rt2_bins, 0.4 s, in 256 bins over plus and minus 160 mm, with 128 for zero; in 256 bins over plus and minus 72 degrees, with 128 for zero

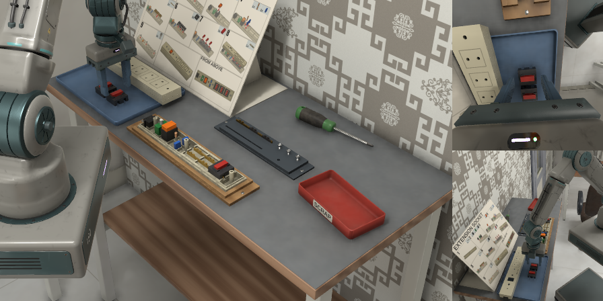R 143 487 47, 0 0 -100, -75 -66 0, 54. Base. Camera 434 -976 951, -1 80 -60, 100 1 -1

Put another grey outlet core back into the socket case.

0 128 129 110 128 128 128 131 128 128 128
